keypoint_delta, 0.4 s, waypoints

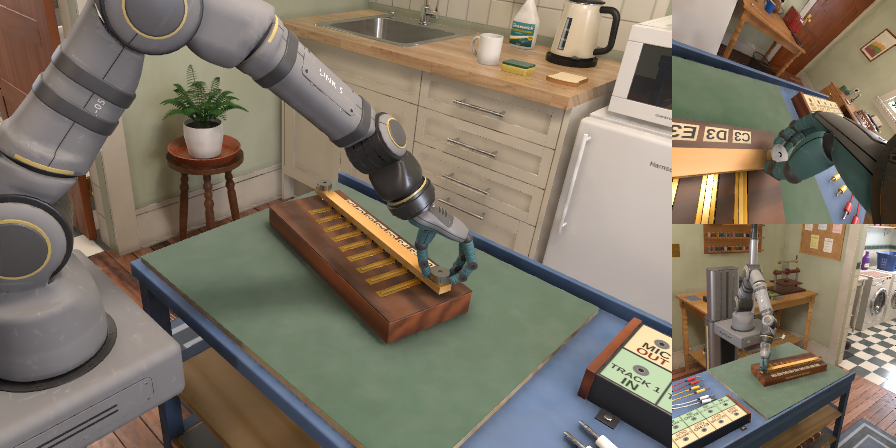R 169 451 669, 0 100 0, 99 0 -16, 23, tips 15 21 105, 21 56 105, 5 59 105. Base. Camera 540, 2 49 87, 100 -5 0

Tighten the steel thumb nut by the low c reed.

R500500500487500502514500497t498492500i499509500m500505500 B500500500
